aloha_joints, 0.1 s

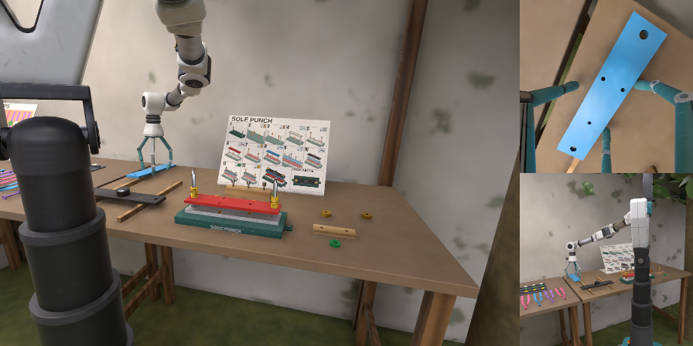R joints 64 28 -77 36 -101 74 -38, 662 -266 18, -4 5 -100, -72 -70 -1, 106, tips 0 -59 199, 52 30 200, -51 30 200. Torso joints 487. Base. Camera -522 -74 351, 81 -51 -29, -52 -85 4
[1.117, 0.490, -1.342, 0.628, -1.762, 1.284, -0.658, 0.61, 0.000, -0.059, 0.199, 0.052, 0.030, 0.200, -0.051, 0.030, 0.200, 0.487, 0.000, 0.000, 0.000]

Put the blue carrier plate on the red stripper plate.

[1.116, 0.490, -1.343, 0.628, -1.763, 1.282, -0.658, 0.59, 0.000, -0.056, 0.199, 0.050, 0.029, 0.200, -0.049, 0.029, 0.200, 0.487, 0.000, 0.000, 0.000]
